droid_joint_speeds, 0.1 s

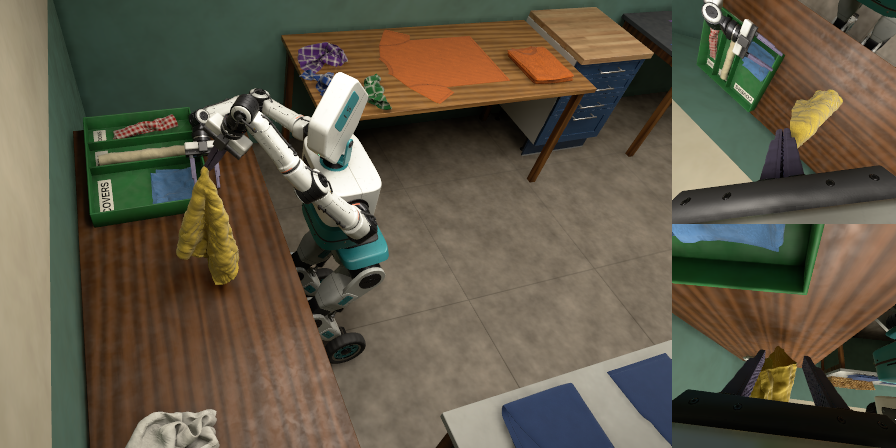R joints 85 64 -75 95 134 -68 -59, 487 -166 180, 8 82 -57, -100 10 0, 68. L joints 139 3 -79 26 106 -114 79, 510 82 516, 35 -25 -91, -62 66 -42, 1. Torso joints 260. Base. Camera 690 1252 1606, -32 -59 -74, -93 34 12

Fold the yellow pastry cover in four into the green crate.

[0.00, 0.00, 0.00, 0.00, 0.00, 0.00, 0.00, 0.47, 0.00, 0.00, 0.00, 0.00, 0.00, 0.00, 0.00, 1.00, 0.000, 0.000, 0.000, 0.00]
